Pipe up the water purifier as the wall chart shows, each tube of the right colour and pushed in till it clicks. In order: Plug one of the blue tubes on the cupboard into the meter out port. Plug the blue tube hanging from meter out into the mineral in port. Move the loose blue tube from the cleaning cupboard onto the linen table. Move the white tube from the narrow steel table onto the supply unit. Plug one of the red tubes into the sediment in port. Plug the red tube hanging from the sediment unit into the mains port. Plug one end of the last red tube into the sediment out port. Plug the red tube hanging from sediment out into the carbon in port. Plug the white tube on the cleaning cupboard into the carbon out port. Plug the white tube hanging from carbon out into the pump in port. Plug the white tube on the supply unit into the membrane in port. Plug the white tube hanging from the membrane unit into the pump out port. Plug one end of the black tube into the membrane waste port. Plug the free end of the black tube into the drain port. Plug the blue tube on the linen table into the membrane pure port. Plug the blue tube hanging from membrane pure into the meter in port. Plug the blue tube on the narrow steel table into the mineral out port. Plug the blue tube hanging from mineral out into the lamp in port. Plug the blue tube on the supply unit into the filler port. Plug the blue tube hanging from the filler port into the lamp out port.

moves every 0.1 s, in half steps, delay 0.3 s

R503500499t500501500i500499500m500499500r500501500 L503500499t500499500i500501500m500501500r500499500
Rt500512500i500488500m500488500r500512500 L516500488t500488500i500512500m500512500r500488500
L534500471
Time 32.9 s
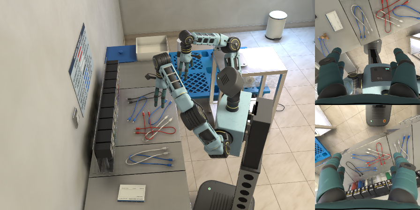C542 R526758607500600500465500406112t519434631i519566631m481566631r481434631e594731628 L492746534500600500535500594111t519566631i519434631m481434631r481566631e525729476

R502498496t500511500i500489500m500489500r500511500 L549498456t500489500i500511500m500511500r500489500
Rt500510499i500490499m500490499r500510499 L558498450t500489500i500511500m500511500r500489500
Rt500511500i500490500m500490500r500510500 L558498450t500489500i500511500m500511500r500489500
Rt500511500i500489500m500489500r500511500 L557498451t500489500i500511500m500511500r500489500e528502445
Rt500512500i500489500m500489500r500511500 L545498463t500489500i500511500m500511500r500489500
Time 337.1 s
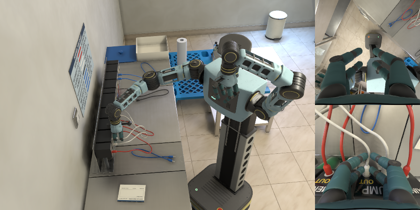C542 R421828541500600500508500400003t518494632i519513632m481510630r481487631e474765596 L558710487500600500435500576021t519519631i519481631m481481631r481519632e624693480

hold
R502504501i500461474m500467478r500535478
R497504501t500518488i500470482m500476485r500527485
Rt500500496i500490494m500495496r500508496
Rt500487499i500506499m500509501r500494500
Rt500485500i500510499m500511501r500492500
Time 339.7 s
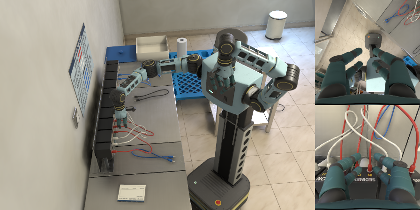C542 R428816561500600500507500400027t519479631i519521631m481521631r481479631e472760625 L557710507500600500435500576021t519519631i519481631m481481631r481519632e624693500

B473465499
B479474499
B488484500
hold
hold
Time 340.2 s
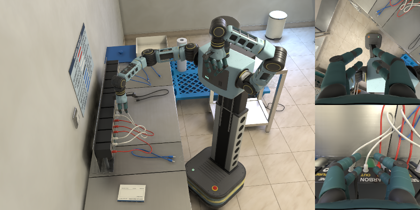C542 R426816593501600500507500400027t519479631i519521631m481521631r481479631e471760654 L555710538500600500435500576021t519519631i519481631m481481631r481519632e622693530

hold
hold
hold
R503496511
hold
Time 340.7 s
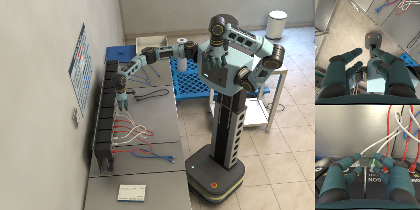C542 R426816596500600500507500400027t519479631i519521631m481521631r481479631e470760658 L555710541500600501435500576021t519519631i519481631m481481631r481519632e622693535

hold
hold
hold
hold
hold
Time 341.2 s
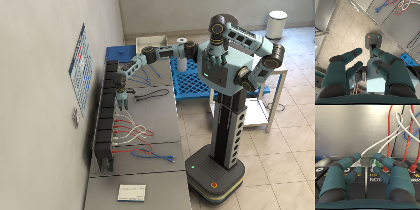C542 R426816597500600500507500400027t519479631i519521631m481521631r481479631e470760659 L555710543500600500435500576021t519519631i519481631m481481631r481519632e621693535

R510500531500498500500
R519502561500494500500
R526504597500490500500
R532506620500488500500
R534506633500488500500
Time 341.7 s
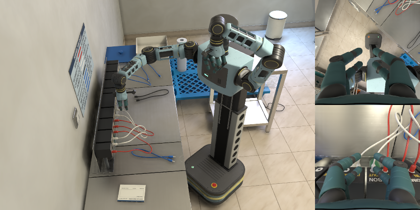C542 R426816598500600500508500400027t519479631i519521631m481521631r481479631e470760660 L555710542500600500435500576021t519519631i519481631m481481631r481519632e622693535

R536508637500486500500
R538508638501486498500
R539508636501486498500
R537506635501488498500
R536506637501488498500
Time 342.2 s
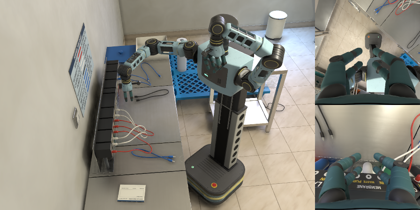C542 R433817623499600500516500401027t519479631i519521631m481521631r481479631e477759686 L555710543500600500435500576021t519519631i519481631m481481631r481519632e622693535

R536506637501488498500
R537512632501486498500e579468569
R531540609501488498500e562480548
R524576577
R513608543501496498500
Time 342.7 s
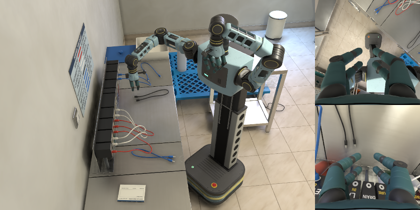C542 R441819654499600499526500403027t519479631i519521631m481521631r481479631e494752709 L555710542500600500435500576021t519519631i519481631m481481631r481519632e621693535

R505624519
R503616504
R504594500
R505556498
hold
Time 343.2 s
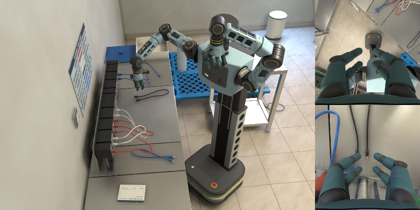C542 R445837670500600500532499405027t519479631i519521631m481521631r481479631e500750713 L555710543500600500435500576021t519519631i519481631m481481631r481519632e621693535

hold
hold
hold
hold
L503500499
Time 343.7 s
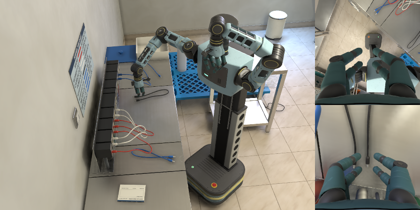C542 R445850670500600500532500405027t519479631i519521631m481521631r481479631e496753710 L555710542500600500435500576021t519519631i519481631m481481631r481519632e621693535

hold
R501498498
hold
hold
hold
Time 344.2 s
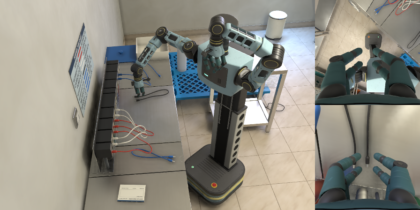C542 R445850670500600500532500405027t519479631i519521631m481521631r481479631e496753710 L555710542500600500435500576021t519519631i519481631m481481631r481519632e621693535

R504518500500502500500
R504536500500504500500
R506550501
R504552500
R503552499501502503500
R504548500
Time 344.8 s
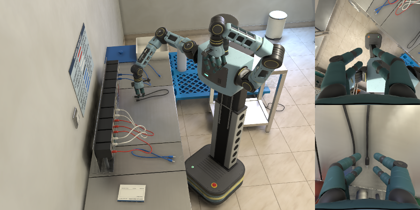C542 R445853670500600500531500405027t519479631i519521631m481521631r481479631e494754709 L555710542500600500435500576021t519519631i519481631m481481631r481519632e621693535

R504532500
hold
Rm500499500r500501500
Rt500504499i500494499m500494499r500506499
Rt500508498i500488497m500488497r500512497
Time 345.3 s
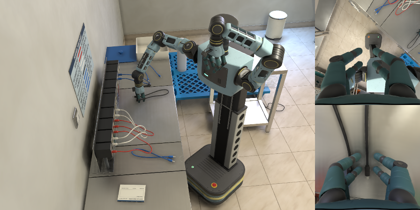C542 R445864670500600500529500404026t519479631i519521631m481521631r481479631e491758706 L555710542500600500435500576021t519519631i519481631m481481631r481519632e621693535

Rt500507501i500494501m500493501r500507501
Rt500507501i500494501m500493499r500510498
Rt500503503i500496502m500499501r500509499
Rt500501501i500500501m500499500r500511496
Rt500498502i500503501m500498500r500510497
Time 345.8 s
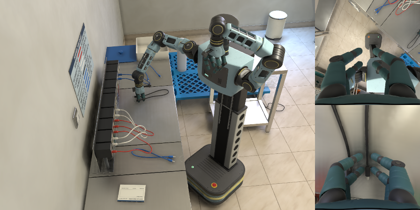C542 R446864670499600500529501404014t518483630i519514629m481514629r481486630e490758706 L555710542500600500435500576021t519519631i519481631m481481631r481519632e621693535

Rt500497501i500505500m500495499r500508497
Rt500496501i500508500
hold
Ri500499500
Ri500496500
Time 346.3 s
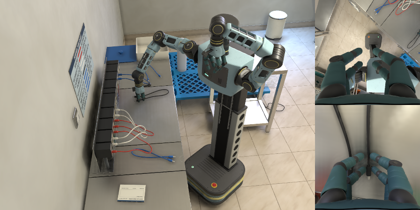C542 R446863670500600501529501404013t518485632i519514631m481516631r481490630e490758706 L556710542500600500435500576021t519519631i519481631m481481631r481519632e621693535

Ri500495500
Rt500498501i500494500
Ri500495500
hold
Rt500506500i500495500m500499500r500498501
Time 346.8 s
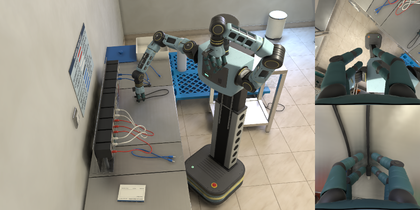C542 R446863670499600501529501404015t518484632i519515631m481516631r481489630e490758706 L556710542500600500435500576021t519519631i519481631m481481631r481519632e621693535

Ri500495500
Ri500495500
Rt500507499i500494500m500499500
Rt500507499i500494500
Ri500494500
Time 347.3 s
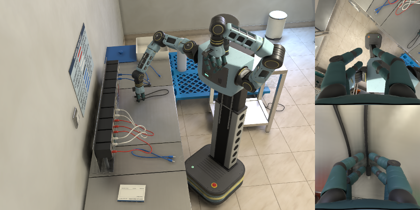C542 R446863670499600501529501404008t518485632i519510631m481516631r481488631e490758706 L556710542500600500435500576021t519519631i519481631m481481631r481519632e621693535

Rt500508499i500493499
Ri500498499
Rt500507497i500492497m500493498r500506498
Rt500513494i500484492m500485494r500514494
Rt500517492i500477488m500479491r500521491
